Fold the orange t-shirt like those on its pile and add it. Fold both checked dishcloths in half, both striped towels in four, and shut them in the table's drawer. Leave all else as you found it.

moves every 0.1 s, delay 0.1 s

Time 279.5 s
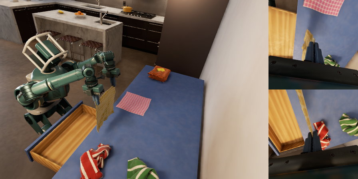C534 R464654434519598492591479463002e385626417 L483654483519598491590479462002e451633552

B470498500
B457497501
B451497501
B452497500
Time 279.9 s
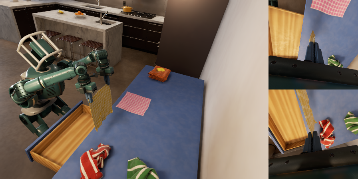C534 R450654439519598492591479463002e375626421 L470654488519598492590479463002e440633556

B461497500
B476498500
B492500500
hold
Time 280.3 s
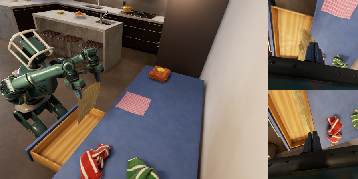C534 R436654444520598492591479463002e358626426 L455654493520598491590478463002e423633561

hold
R499500500
L499499500
hold
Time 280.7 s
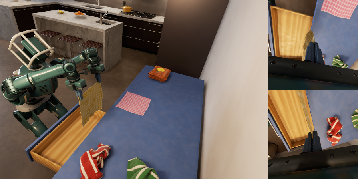C534 R437654444519598492591479463002e359626426 L456654493519598491590479463002e424633561

hold
hold
hold
hold
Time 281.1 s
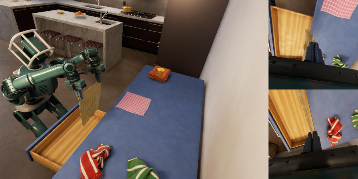C534 R437654444519598492591479463002e358626426 L456654493519598491590479463002e424633561

hold
R495503502 L495503502
R489507504500500501500 L490507504500500501500e501498510
R484509506 L485510505501500502500e498495514
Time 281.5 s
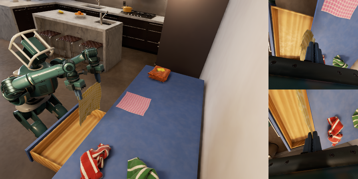C534 R435655444519598492591480463002e358626426 L455655493519598491590479463002e424633562

R481512507501500502500 L482513506e497493517
R479516507 L480516507501500502500e498495518
R479519508501500502500 L480519508501500503500e500500517
R481521507501500502500 L482522507
